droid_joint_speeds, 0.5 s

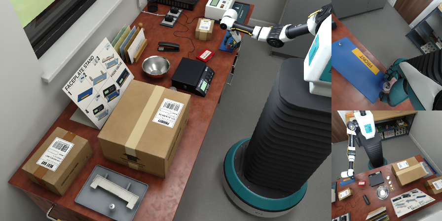R joints 28 28 60 20 -106 162, 422 -502 46, 34 2 -94, -94 -6 -34, 38, tips 15 19 124, 23 72 125, 6 73 125, -10 41 63, -22 40 57. Torso joints 384. Base. Camera 399 1061 1284, 17 -59 -79, -96 -28 -1

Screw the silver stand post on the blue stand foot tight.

[-0.25, 0.03, 0.30, -0.26, 0.29, -1.62, 0.61, -0.001, 0.003, 0.000, 0.000, 0.000, 0.000, 0.000, 0.000, 0.000, 0.000, 0.000, 0.005, 0.000, 0.000, 0.002, 0.000, 0.000, 0.000, 0.000]
